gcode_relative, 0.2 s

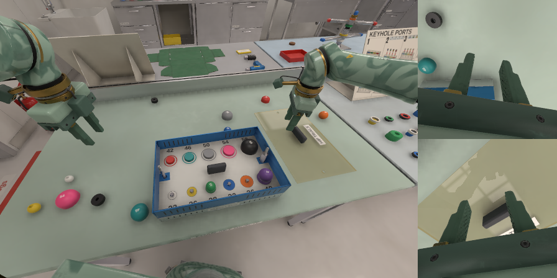R 631 -222 80, -1 -1 -100, 100 -9 -1, 48. L 411 353 162, 1 0 -100, 100 8 1, 36. Base. Camera 193 11 456, 64 9 -76, 14 -99 0

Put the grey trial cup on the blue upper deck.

T1 G91 G1 X6.0 Y-2.5 Z-5.4 A-0.1 B0.1 C0.3 S48.3
